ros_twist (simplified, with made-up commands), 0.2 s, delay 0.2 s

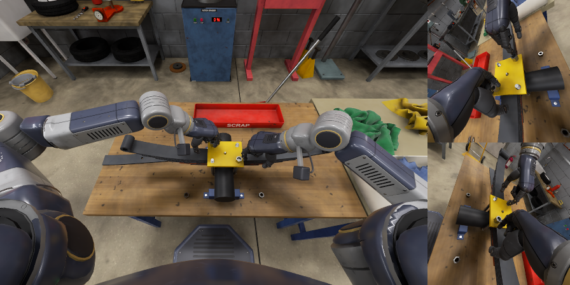R 346 -136 172, 0 0 -100, 43 90 0, 32, tips 15 14 124, 15 80 126, 7 43 74, -10 40 66, -21 39 59. L 399 23 172, -1 0 -100, -41 91 0, 30, tips 15 -14 124, 16 -77 125, 7 -43 74, -10 -40 66, -21 -39 60. Base. Head 0 56. Camera 103 -1 643, 56 0 -83, 0 -100 0

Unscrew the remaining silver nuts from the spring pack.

right_twist: {linear: {x: 0.001, y: 0.004, z: 0.000}, angular: {x: 0.00, y: 0.00, z: 0.00}}
right_gripper: {position: 0.031}
right_thumb: {thumb_x: 0.000, thumb_y: 0.000, thumb_z: 0.000}
right_index: {index_x: 0.000, index_y: 0.000, index_z: 0.000}
right_middle: {middle_x: 0.000, middle_y: 0.000, middle_z: 0.000}
right_ring: {ring_x: 0.000, ring_y: 0.000, ring_z: 0.000}
right_little: {little_x: 0.000, little_y: 0.000, little_z: 0.000}
left_twist: {linear: {x: 0.054, y: 0.010, z: -0.006}, angular: {x: 0.00, y: 0.00, z: 0.00}}
left_gripper: {position: 0.032}
left_thumb: {thumb_x: 0.000, thumb_y: 0.000, thumb_z: 0.000}
left_index: {index_x: 0.000, index_y: 0.000, index_z: 0.000}
left_middle: {middle_x: 0.000, middle_y: 0.000, middle_z: 0.000}
left_ring: {ring_x: 0.000, ring_y: 0.000, ring_z: 0.000}
left_little: {little_x: 0.000, little_y: 0.000, little_z: 0.000}
cmd_vel: {linear: {x: 0.000, y: 0.000}, angular: {z: 0.00}}
head: {pan: 0.00, tilt: 0.00}
